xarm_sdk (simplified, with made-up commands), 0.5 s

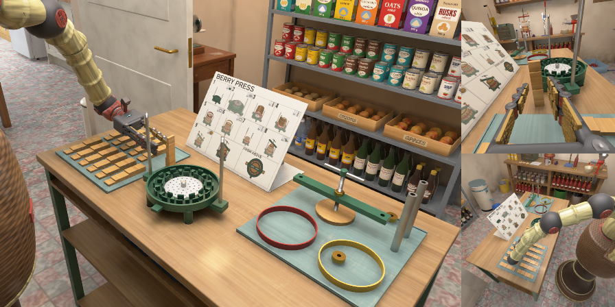R 565 321 96, 47 -85 -23, -88 -47 -6, 41. Base. Camera 314 -773 678, 37 79 -48, 91 -40 4
arm.set_servo_cartesian([564.9, 321.3, 96.0, -165.7, -76.3, -76.0])
arm.set_gripper_position(265)
base.move(0.0, 0.0, 0.0)

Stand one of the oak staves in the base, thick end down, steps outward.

arm.set_servo_cartesian([561.1, 323.6, 142.8, -155.4, -46.3, -111.4])
arm.set_gripper_position(156)
